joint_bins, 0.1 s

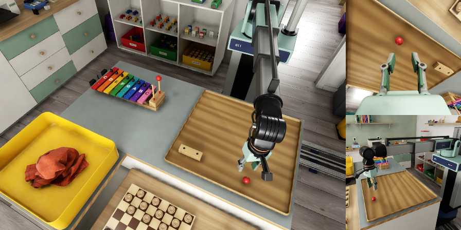R joints -12 92 197 197 0 -92 160, 885 171 102, 0 0 -100, 53 -85 0, 41. Torso joints 607. Camera 1326 92 812, -58 -29 -76, -45 89 0

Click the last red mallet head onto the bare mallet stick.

128 126 129 129 127 129 128 110 128
